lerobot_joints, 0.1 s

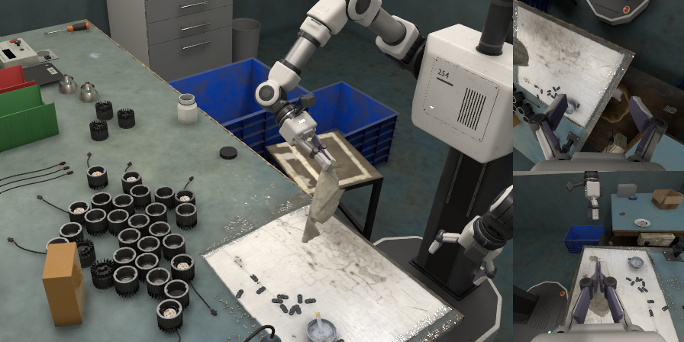R joints 131 -4 88 73 -76 44, 596 -22 295, -9 91 -40, 100 9 0, 2. L joints 143 26 101 -2 -45 6, 538 326 209, 0 -34 -94, -34 88 -32, 96. Torso joints 619. Camera 1404 721 1060, -50 -63 -59, -80 60 4
{"right_j1.pos": 130.8, "right_j2.pos": -3.7, "right_j3.pos": 87.5, "right_j4.pos": 73.3, "right_j5.pos": -76.2, "right_j6.pos": 44.5, "right_grip.pos": 2, "left_j1.pos": 143.3, "left_j2.pos": 25.5, "left_j3.pos": 100.6, "left_j4.pos": -1.5, "left_j5.pos": -44.9, "left_j6.pos": 6.1, "left_grip.pos": 100, "t1.pos": 618.5}

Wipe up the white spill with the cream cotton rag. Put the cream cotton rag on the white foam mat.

{"right_j1.pos": 128.8, "right_j2.pos": -8.5, "right_j3.pos": 86.8, "right_j4.pos": 81.6, "right_j5.pos": -78.8, "right_j6.pos": 42.5, "right_grip.pos": 2, "left_j1.pos": 143.3, "left_j2.pos": 25.6, "left_j3.pos": 100.6, "left_j4.pos": -1.5, "left_j5.pos": -44.9, "left_j6.pos": 6.0, "left_grip.pos": 100, "t1.pos": 618.5}
